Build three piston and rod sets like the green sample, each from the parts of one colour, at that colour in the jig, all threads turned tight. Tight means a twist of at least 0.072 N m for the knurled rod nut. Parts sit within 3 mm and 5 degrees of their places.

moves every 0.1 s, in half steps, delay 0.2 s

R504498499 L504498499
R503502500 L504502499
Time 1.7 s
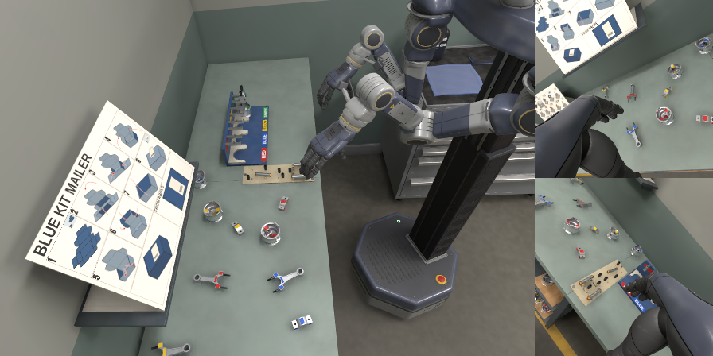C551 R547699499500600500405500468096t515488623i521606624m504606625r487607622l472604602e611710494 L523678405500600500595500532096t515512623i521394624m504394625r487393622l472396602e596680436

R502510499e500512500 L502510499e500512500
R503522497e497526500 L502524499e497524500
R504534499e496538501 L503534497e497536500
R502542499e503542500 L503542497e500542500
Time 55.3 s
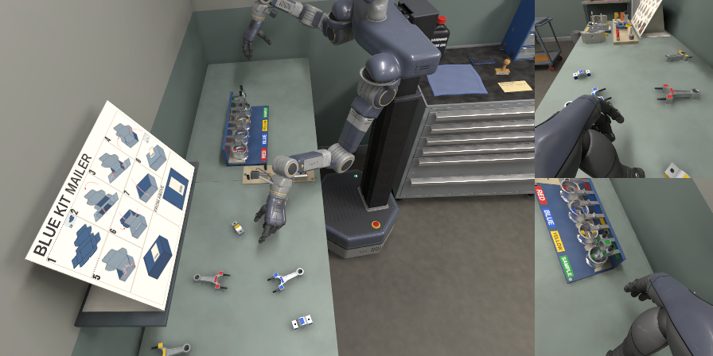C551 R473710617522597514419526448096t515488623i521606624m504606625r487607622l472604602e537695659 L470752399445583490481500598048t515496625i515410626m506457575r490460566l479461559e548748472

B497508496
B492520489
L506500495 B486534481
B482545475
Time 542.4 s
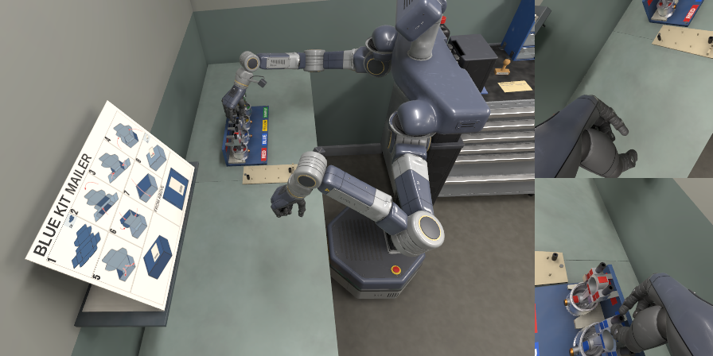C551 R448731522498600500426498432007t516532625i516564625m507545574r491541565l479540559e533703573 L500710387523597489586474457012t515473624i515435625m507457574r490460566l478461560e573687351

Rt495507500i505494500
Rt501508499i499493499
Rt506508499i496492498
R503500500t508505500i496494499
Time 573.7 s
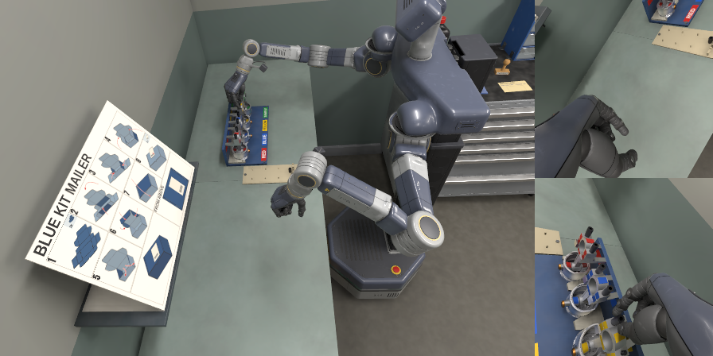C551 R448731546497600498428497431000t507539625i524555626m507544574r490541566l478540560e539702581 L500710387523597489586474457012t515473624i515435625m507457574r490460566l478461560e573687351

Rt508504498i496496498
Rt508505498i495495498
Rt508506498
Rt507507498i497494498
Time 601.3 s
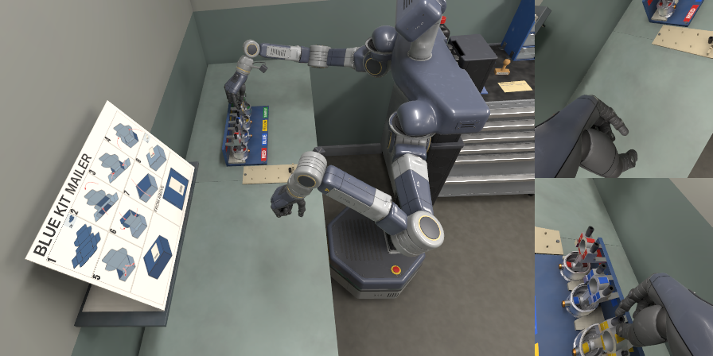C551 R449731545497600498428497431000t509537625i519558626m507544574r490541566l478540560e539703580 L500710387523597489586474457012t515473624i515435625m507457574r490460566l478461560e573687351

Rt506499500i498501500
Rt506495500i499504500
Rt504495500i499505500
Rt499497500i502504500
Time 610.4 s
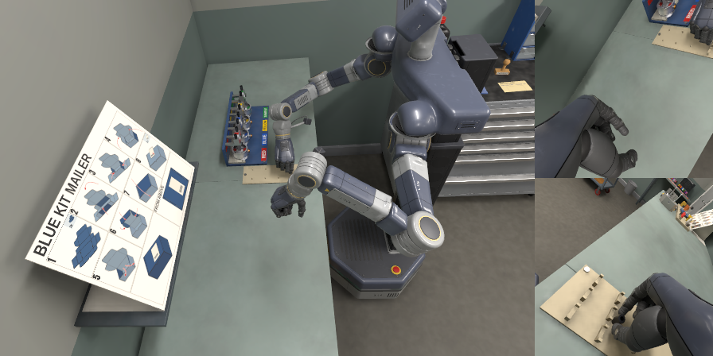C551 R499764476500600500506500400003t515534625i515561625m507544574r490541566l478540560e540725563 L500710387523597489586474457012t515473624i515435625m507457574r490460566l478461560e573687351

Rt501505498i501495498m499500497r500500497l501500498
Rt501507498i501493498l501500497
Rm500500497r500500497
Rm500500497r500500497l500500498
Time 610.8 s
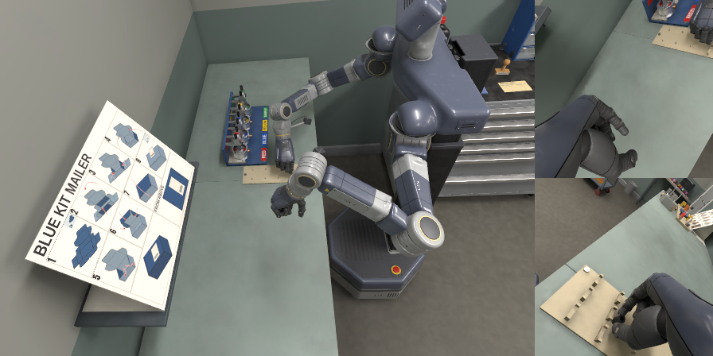C551 R499764476500600500506500400002t515535625i516560626m507544574r490541566l479540559e540725563 L500710387523597489586474457012t515473624i515435625m507457574r490460566l478461560e573687351

Rm500500497r500500497l500500498
hold
R501486502m500500497r500501498l500501498
R501464502
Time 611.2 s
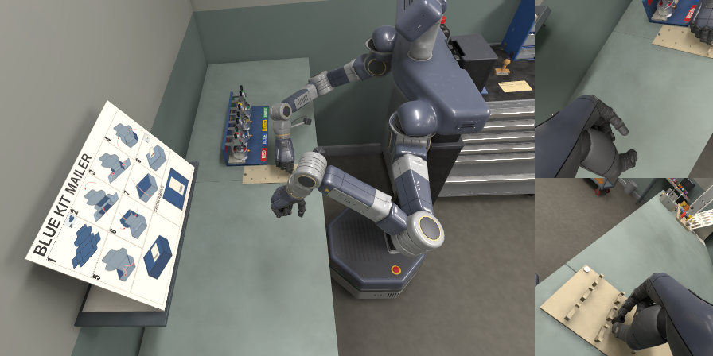C551 R499764476500600500506500400002t515535625i516559625m506544570r490540562l479540556e540725563 L500710387523597489586474457012t515473624i515435625m507457574r490460566l478461560e573687351

R496446511501502502500e484472509
R485436529500508500500e487466519
R469434553500516500500
R454442578500524500500
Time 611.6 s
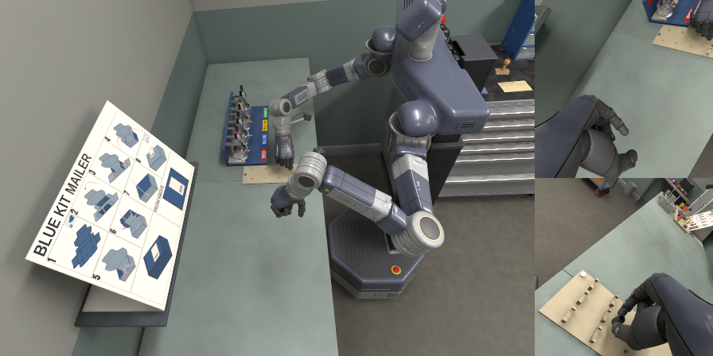C551 R499757477500600500505500400002t515535625i516559625m506545567r490541559l478541554e538722564 L500710387523597489586474457012t515473624i515435625m507457574r490460566l478461560e573687351

R444448591498528501500
R443450595497528500500
R443450595500530500500e510470536
R441452597500530500500e506464534
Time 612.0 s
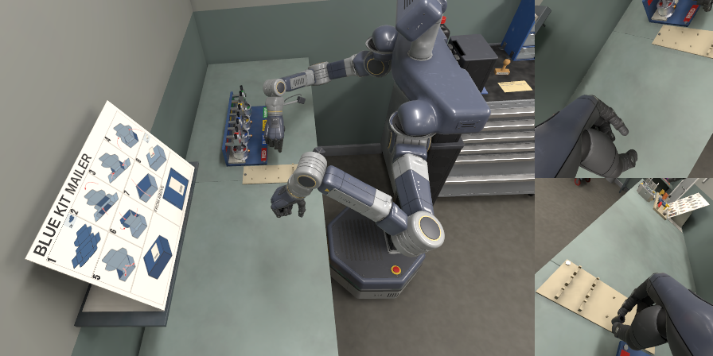C551 R489744492499600500489499401002t515535625i516559625m506544566r490541559l478541554e540717572 L500710387523597489586474457012t515473624i515435625m507457574r490460566l478461560e573687351

R441456597500530500500e507468529
R441460597500530500500e504470523
R440464598500532500500e501468520
R439468601500532500500e498466515
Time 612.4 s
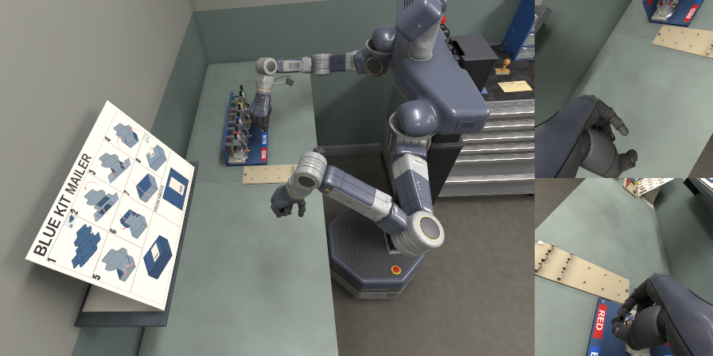C551 R476734513500600499467499406002t515535625i516559625m506544566r490541559l478541554e542710579 L500710387523597489586474457012t515473624i515435625m507457574r490460566l478461560e573687351

R439472601500530500500
R438474599500532503500
R440478598500532503500
R443480595501530502500
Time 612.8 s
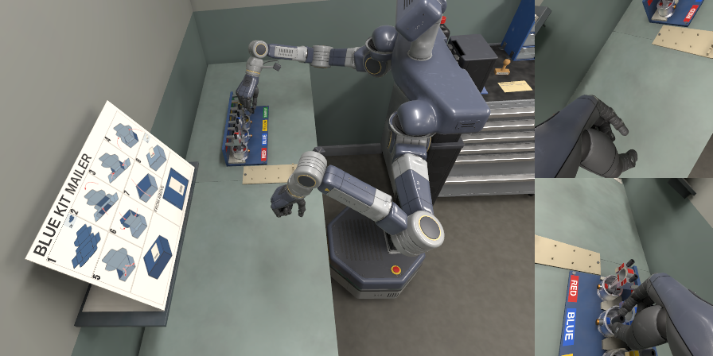C551 R462727535500600498446499416002t515535625i516559625m506544566r490541559l478541554e542703582 L500710387523597489586474457012t515473624i515435625m507457574r490460566l478461560e573687351

R455494574500522500500
R476518539500512500500e495492497
R493526514501506502500
R501514504
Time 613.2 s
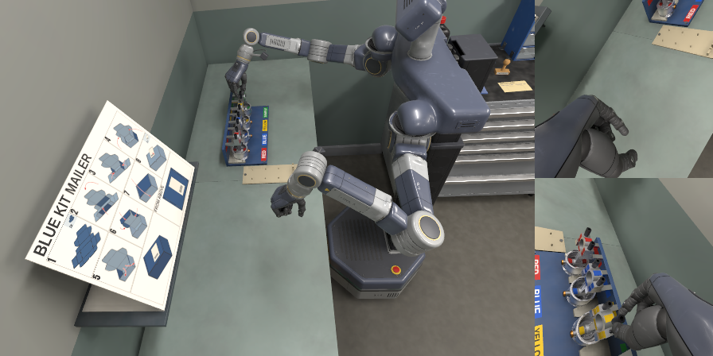C551 R451723553499600498430498429002t515535625i516559625m506544566r490541559l478541554e539698582 L500710387523597489586474457012t515473624i515435625m507457574r490460566l478461560e573687351

R503502500
hold
hold
hold
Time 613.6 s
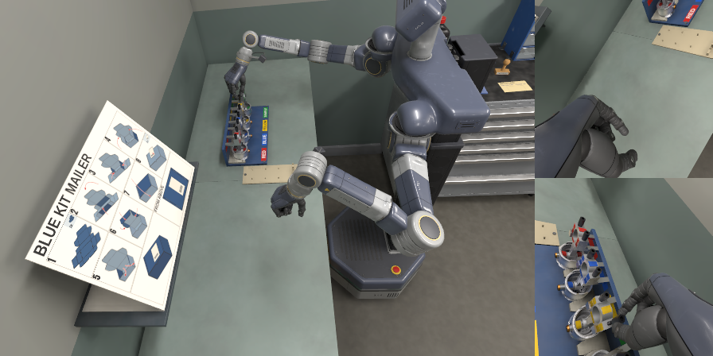C551 R449727557499600498427498432002t515535625i516559625m506544566r490541559l478541554e540698583 L500710387523597489586474457012t515473624i515435625m507457574r490460566l478461560e573687351

hold
R503500497
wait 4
R504502502498498504500
R506506500
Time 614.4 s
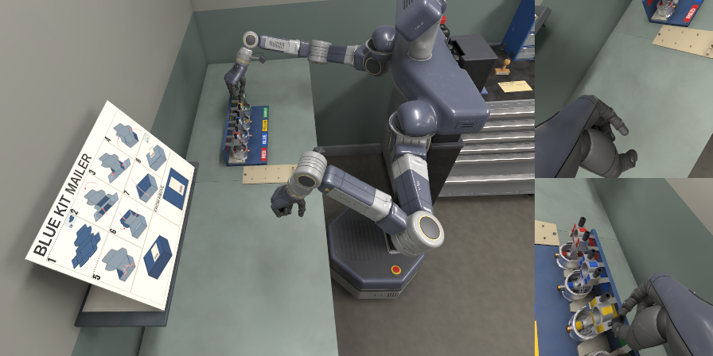C551 R449727556499600498427498432002t515535625i516559625m506544566r490541559l478541554e540699583 L500710387523597489586474457012t515473624i515435625m507457574r490460566l478461560e573687351

R506508500
R504508502498500501500
R501510502
R503508500
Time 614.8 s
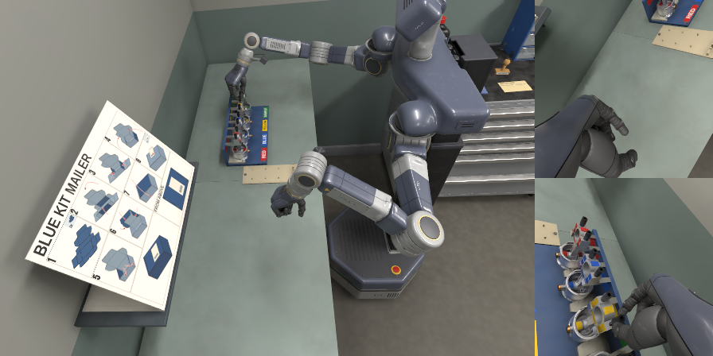C551 R449729556497600498428496431002t515535625i516559625m506544566r490541559l478541554e541700583 L500710387523597489586474457012t515473624i515435625m507457574r490460566l478461560e573687351

R503504500
hold
hold
Rt501504499i501496499m500500501r500500501l500500501
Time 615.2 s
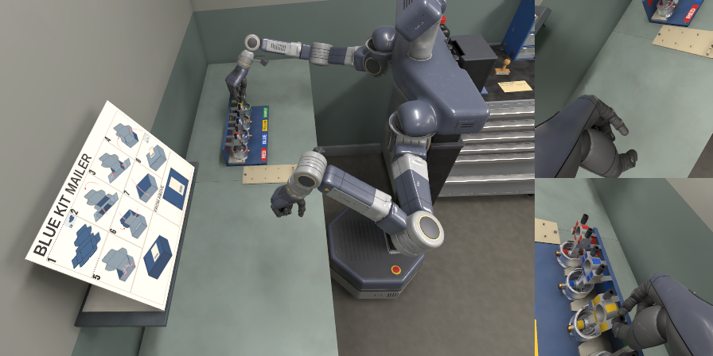C551 R449730556496600497428495431002t515535625i516559625m506544566r490541559l478541554e541702583 L500710387523597489586474457012t515473624i515435625m507457574r490460566l478461560e573687351

Rt500497500i500504500m500500502r500500502l500500502
Rt499495500i501505500m500500503r500500503
Rt496497500i504503500m500500503l500500502
Rt491500500i508500500m500500503r500500502
Rt489504500i510496500r500499502l501499502
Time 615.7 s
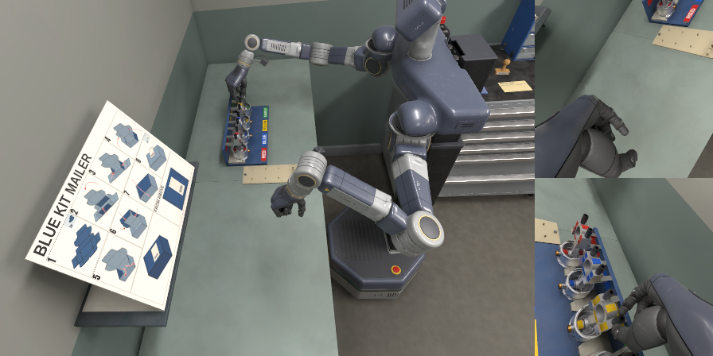C551 R449730556497600497428495431006t515532625i516563625m506544569r490541562l478541556e541702583 L500710387523597489586474457012t515473624i515435625m507457574r490460566l478461560e573687351

Rt492506500i508494500m500500502
Rt498507500i503494500r500500502
Rt503508500i497493499l500500501
Rt506508499i495492498m500500501
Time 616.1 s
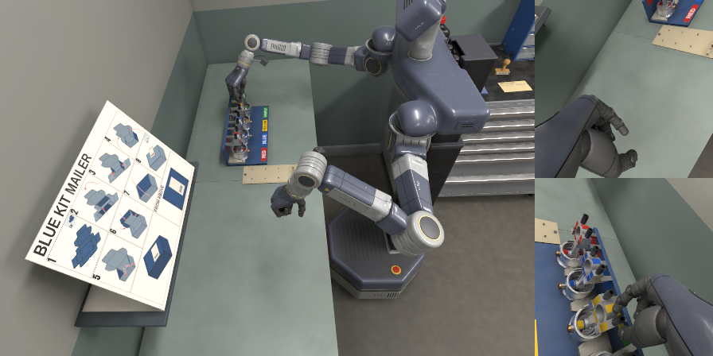C551 R449730556497600497428495431001t504535625i527559626m506544572r490540564l479540558e541702583 L500710387523597489586474457012t515473624i515435625m507457574r490460566l478461560e573687351

Rt507505500i496495499
Rt506503499r500500501
Rt506503499i497496498l500500501
Rt507503499i497496498
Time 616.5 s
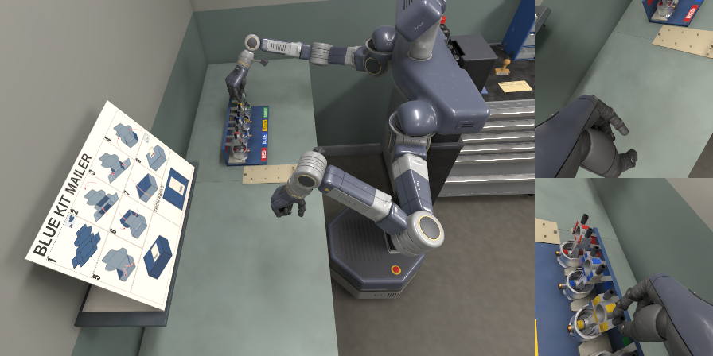C551 R449730556497600497428495431000t506539625i524555626m506544573r490541565l479540559e541702583 L500710387523597489586474457012t515473624i515435625m507457574r490460566l478461560e573687351

Rt508504499i496497498
Rt508505498i496496498m500500501
Rt509505498i496496498
Rt508506498
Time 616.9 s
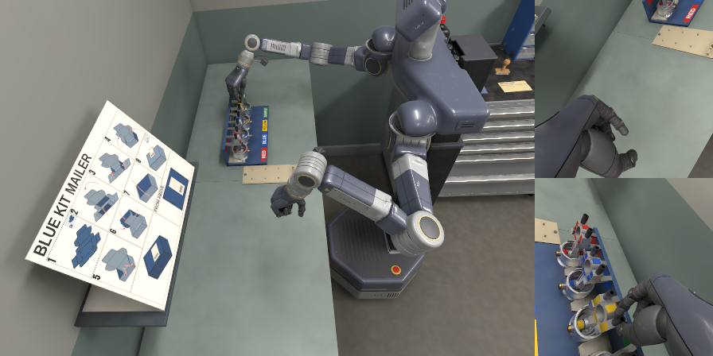C551 R449730556497600497428495431000t508537625i520557626m506544573r490541566l478540559e541702583 L500710387523597489586474457012t515473624i515435625m507457574r490460566l478461560e573687351

hold
Rt503500500i498501500
Rt502497500i498504500
Rt502496500i499505500
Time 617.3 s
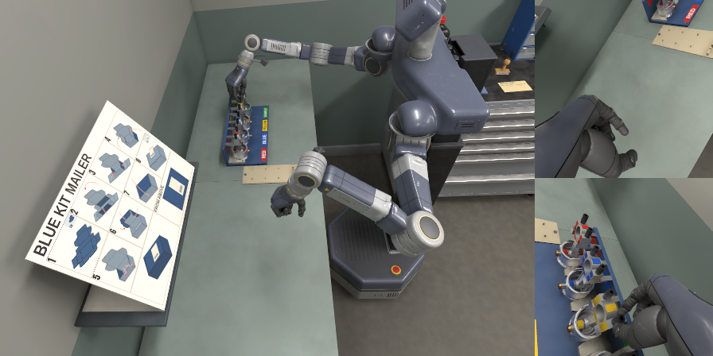C551 R449731557497600497428495431001t514535625i516559626m506544574r490541566l478540559e541702583 L500710387523597489586474457012t515473624i515435625m507457574r490460566l478461560e573687351

Rt499497500i502503500
Rt493499500i507501500
Rt488503500i510497500
Rt488506500i510495500
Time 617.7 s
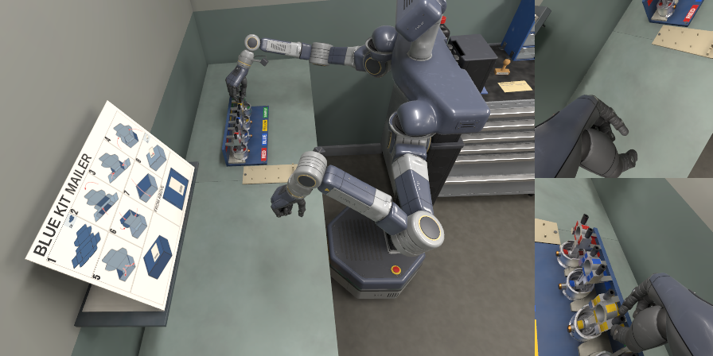C551 R449730556496600497428495431007t515531625i517563626m506544574r490541566l478540559e541702583 L500710387523597489586474457012t515473624i515435625m507457574r490460566l478461560e573687351

Rt494507499i505494499
Rt502508499i500493499
Rt506508499i496492499
Rt507507499i496493498
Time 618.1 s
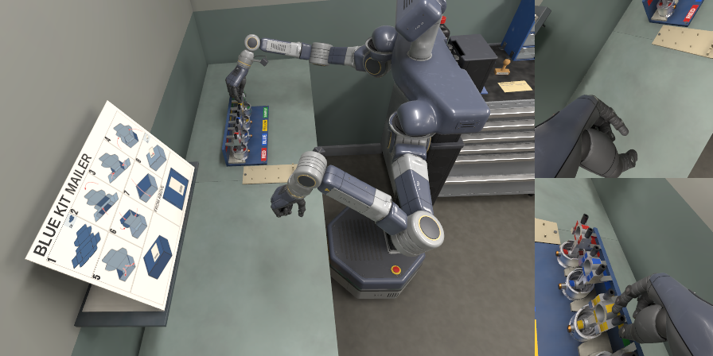C551 R449730556497600497428495431000t503537625i527558625m506544574r490541566l478540559e541702583 L500710387523597489586474457012t515473624i515435625m507457574r490460566l478461560e573687351

Rt506503500i497496499
Rt506503500i497497499
Rt507503499
Rt507503499i496496498
